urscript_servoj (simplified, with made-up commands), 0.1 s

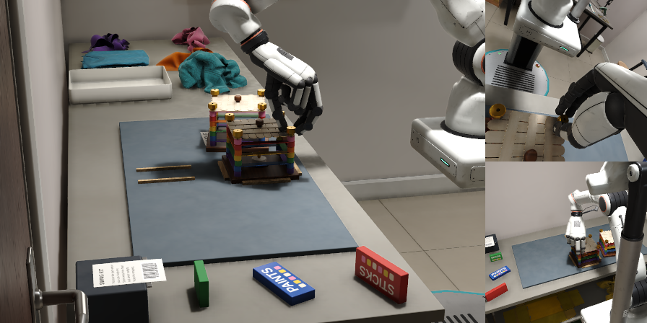R joints 1 31 86 -27 120 160, 531 29 140, 0 0 -100, -91 41 0, 15, tips 23 48 176, 33 79 177, 9 88 179, -15 61 79, -31 60 72. Torso joints 482. Base. Camera 981 1706 711, -18 -92 -36, -98 20 0
servoj([0.0127, 0.5431, 1.5015, -0.4661, 2.0935, 2.7927])
rq_move(227)
set_thumb([0.023, 0.048, 0.176])
set_index([0.033, 0.079, 0.177])
set_middle([0.009, 0.088, 0.179])
set_ring([-0.015, 0.061, 0.079])
set_little([-0.031, 0.060, 0.072])
set_torso([0.482])
set_base([0.000, 0.000, 0.0000])

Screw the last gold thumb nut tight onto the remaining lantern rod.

servoj([-0.0566, 0.5603, 1.4744, -0.6505, 2.1683, 2.5380])
rq_move(204)
set_thumb([0.022, 0.041, 0.176])
set_index([0.033, 0.091, 0.177])
set_middle([0.009, 0.091, 0.179])
set_ring([-0.014, 0.058, 0.083])
set_little([-0.031, 0.058, 0.076])
